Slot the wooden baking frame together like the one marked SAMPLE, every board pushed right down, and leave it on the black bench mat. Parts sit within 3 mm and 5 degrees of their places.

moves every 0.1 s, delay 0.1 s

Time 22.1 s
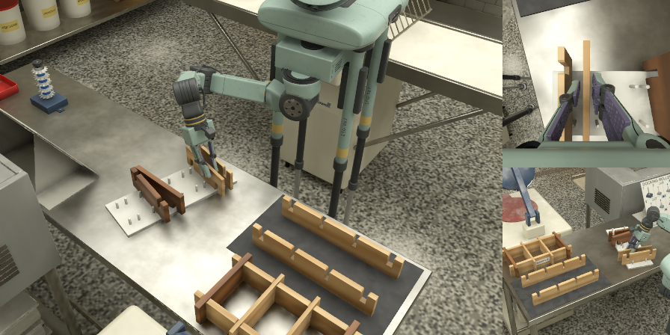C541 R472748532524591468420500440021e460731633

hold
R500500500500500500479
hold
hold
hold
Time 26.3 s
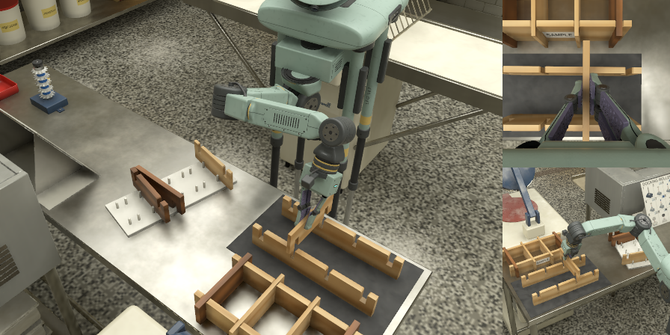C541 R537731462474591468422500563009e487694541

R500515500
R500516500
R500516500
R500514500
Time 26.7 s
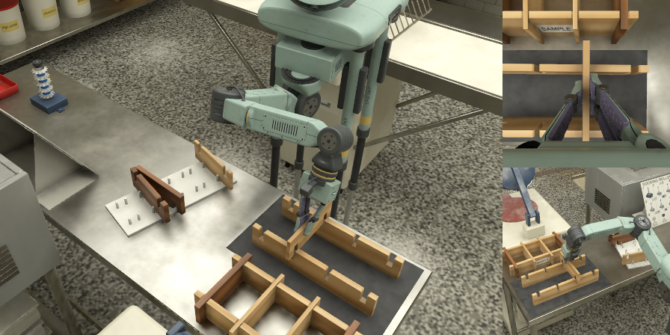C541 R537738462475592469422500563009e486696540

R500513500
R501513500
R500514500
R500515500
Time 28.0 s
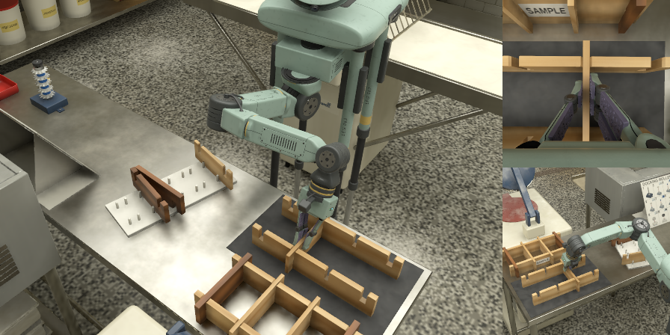C541 R537751462475592469422500563011e484702540

R500499500
hold
R500498500
R500497500
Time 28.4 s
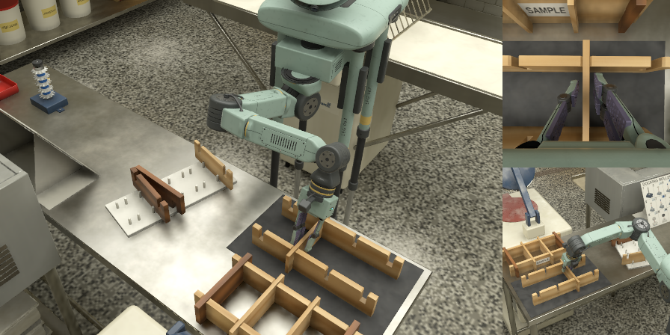C541 R537750462475592469422500563026e484702540

R500489500500499500500
R500478500500498500500
R499463500500492500500
R497453502501486500500
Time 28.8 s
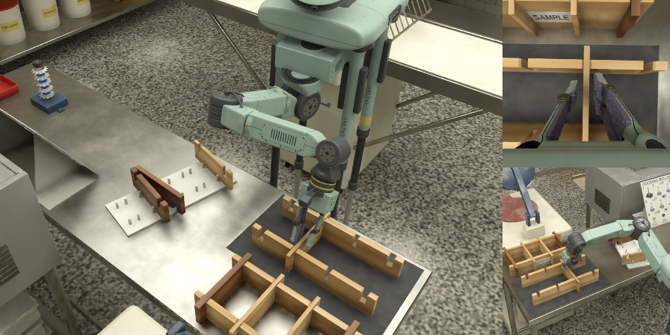C541 R537741462476591467419500559026e484698541

R490455505501480500500
R483460509500476500500e481499522
R471469515499475500500
R461474520499475500500
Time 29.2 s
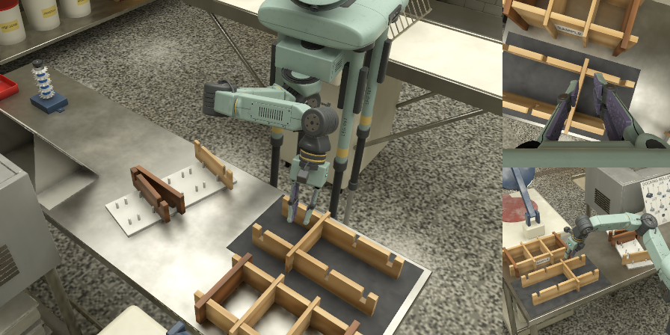C541 R530725466488592462405500531026e477697550

R452477523499475500500
R448481525499476500500
R445486525500478500500
R442490525500480501500e477525536
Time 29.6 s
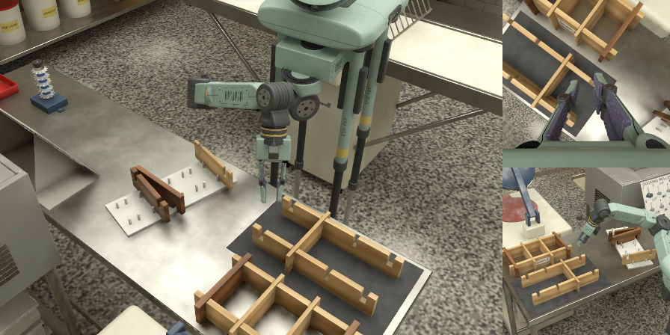C541 R512717475500591458400500501026e467701564

R442494524500481501500e481524533
R442499524501482500500e485513538
R442502524501483500500e488509538
R442505526500483501500e491506536
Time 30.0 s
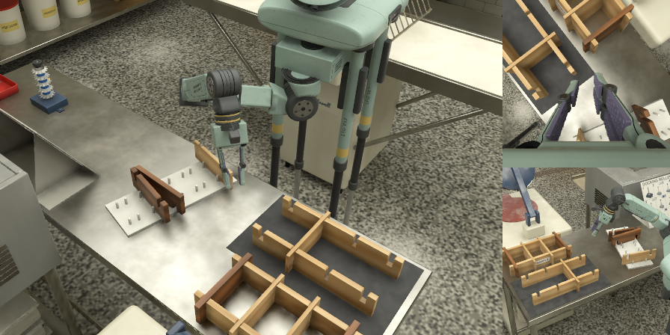C541 R485715487512591460404500471026e458711583

R444508527500482500500e493507533
R445511528500482500500e495505530
R445514529499481500500e496505527
R448516529499481500500e499499527
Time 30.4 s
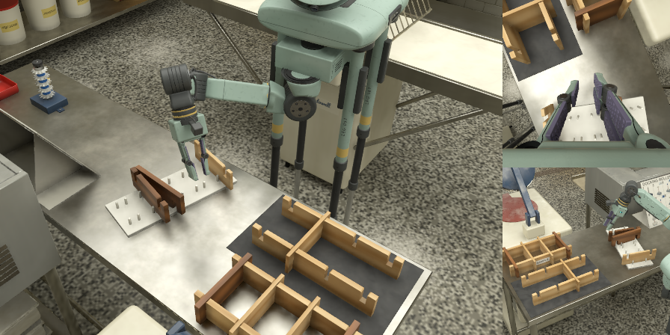C541 R463719499523590463415500447026e456714596

R450520529499481499500e500499523
R453522528499482499500e500500516
R463524522499486500500e499503510
R475523514499490501500e500499508
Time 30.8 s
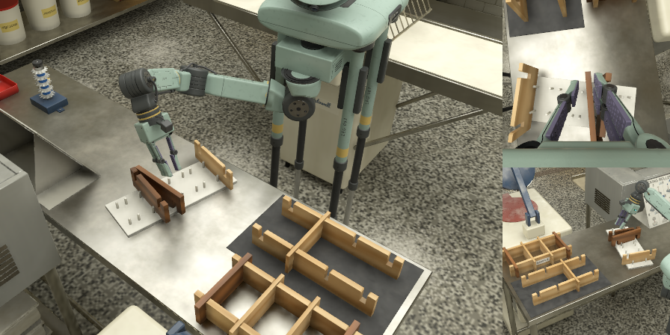C541 R444728510533589469430500428026e455714603

R488517507e500499506
R495509503e500498503
R500503500500500500500
hold
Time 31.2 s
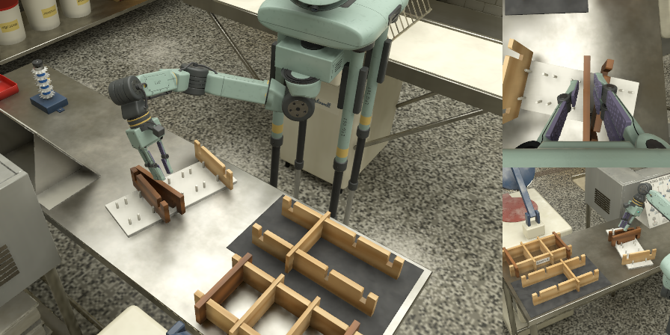C541 R440733512534589470434500425026e456714605

hold
R501508500
R502518500
R501528500
R500530500
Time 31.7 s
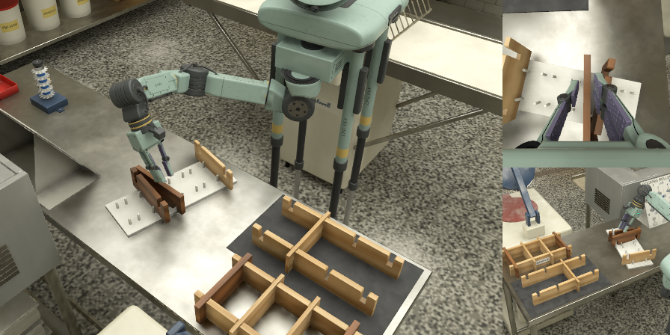C541 R441737512534589470434500425026e455718607

R500527500
R500519500
R500510500
hold
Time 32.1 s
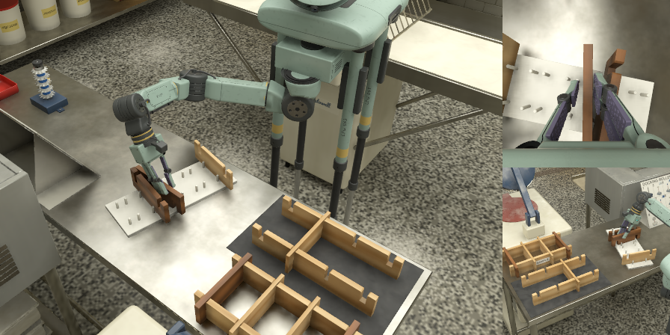C541 R441747512534589470434500425026e455722608

hold
hold
R500500500501500500475
hold
R500500500500500500500
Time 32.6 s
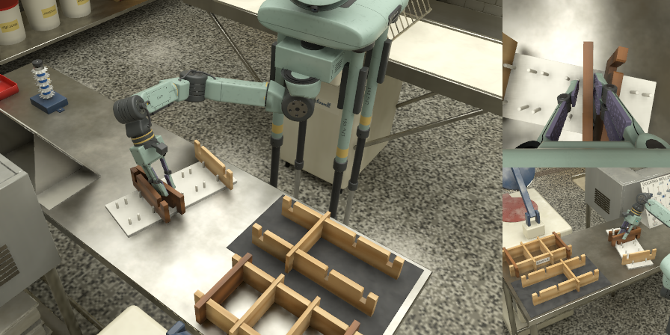C541 R441748512534589470434500425022e455722608

hold
hold
hold
hold
